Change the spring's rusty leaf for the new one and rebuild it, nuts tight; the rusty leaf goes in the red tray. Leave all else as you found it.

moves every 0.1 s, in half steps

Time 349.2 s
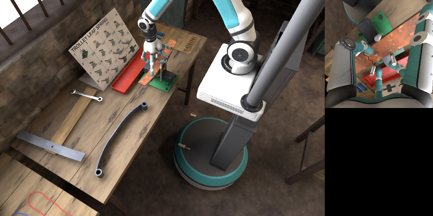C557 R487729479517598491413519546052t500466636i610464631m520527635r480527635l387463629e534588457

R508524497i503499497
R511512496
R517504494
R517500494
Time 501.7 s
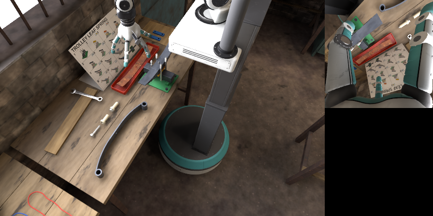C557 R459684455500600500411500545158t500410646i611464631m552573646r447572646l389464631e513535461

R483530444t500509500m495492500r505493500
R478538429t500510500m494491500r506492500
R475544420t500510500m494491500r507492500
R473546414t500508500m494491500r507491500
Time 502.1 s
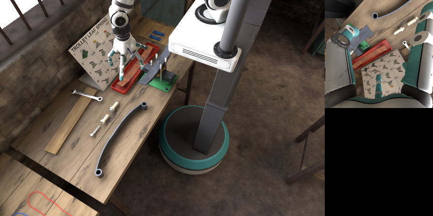C557 R453692440500600501411500545139t500422647i611464631m545562647r454563647l389464631e503541453

R474548412t500506500m494491500r507491500
R474548412t500505500m493491500r507491500
R473546414t500506500m493491500r506491500
R473546414t500507500m493491500r507491500
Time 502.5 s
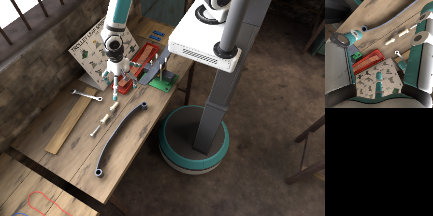C557 R447703420500600501411500545116t500430647i611464631m538552646r462552647l389464631e493552441

R472546412t500508500m493490500r507490500
R472546412t500508500m493490500r507490500
R472546412t500508500m493490500r507490500
R473548414t500508500m493490500r507490500
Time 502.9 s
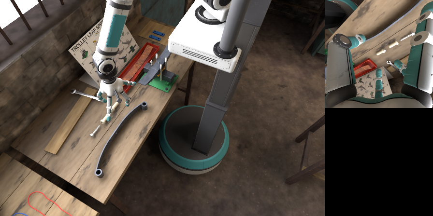C557 R440714400500600501411500545092t500440647i611464631m530541647r470541647l389464631e487565428

R477550419t500508500m493490500r507490500
R479552431t500509500m493490500r507490500
R485556450t500510500m493490500r507490500
R491560467t500511500m493491500r507490500
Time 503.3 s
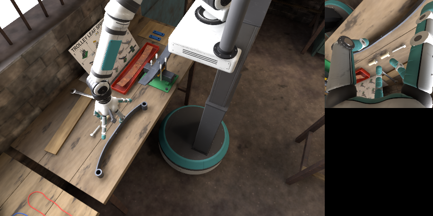C557 R435727385500600501411500545066t500450647i611464631m522529647r478530647l389464631e483580419

R496558482t500512500m494492500r506491500
R500552494t500512500m497496500r503495500
R501550497t500512500m497497500r502497500
R502548499t500511500
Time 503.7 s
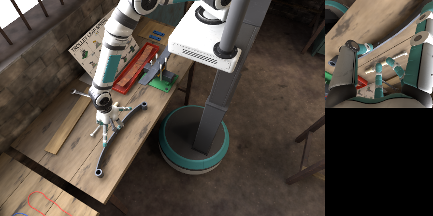C557 R434739382500600500411500545044t500465647i611464631m516522647r484522647l389464631e480592416

R503542501t500503499m498497499r503497499
R503532501t500511495i499500501m493490495r507491495l501500501
R503516501t500503500i502500498m500499500r501500500l498500498
R503504501t500504499i501500499m499498499r501498499l499500499
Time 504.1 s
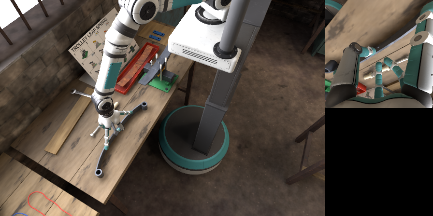C557 R434747382500600500411500545027t500475644i611464631m512516644r488517644l389464631e479598415

Rt500508497i499501501m497495497r504495497l501500501
Rt500499501i502499498m502503501r498503501l498499498
Ri504499496r497504502l497499497
Ri504499496m504506503l497499497
